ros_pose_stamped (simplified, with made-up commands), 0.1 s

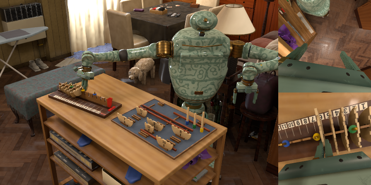R 174 -773 87, 25 -17 -95, -55 -83 0, 5. L 371 235 95, 0 0 -100, 0 100 0, 110. Base. Camera 1999 -391 1016, -88 -1 -47, 0 100 -1
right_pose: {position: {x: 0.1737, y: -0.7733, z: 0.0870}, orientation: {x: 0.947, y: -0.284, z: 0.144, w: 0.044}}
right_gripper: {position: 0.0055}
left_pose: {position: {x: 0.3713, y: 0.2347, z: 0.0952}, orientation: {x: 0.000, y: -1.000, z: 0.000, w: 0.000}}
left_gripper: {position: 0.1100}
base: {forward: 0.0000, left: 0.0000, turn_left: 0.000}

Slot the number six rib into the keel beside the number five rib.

right_pose: {position: {x: 0.1729, y: -0.7742, z: 0.0787}, orientation: {x: 0.947, y: -0.285, z: 0.141, w: 0.043}}
right_gripper: {position: 0.0000}
left_pose: {position: {x: 0.3712, y: 0.2344, z: 0.0953}, orientation: {x: 0.000, y: -1.000, z: 0.000, w: 0.000}}
base: {forward: 0.0000, left: 0.0002, turn_left: 0.000}
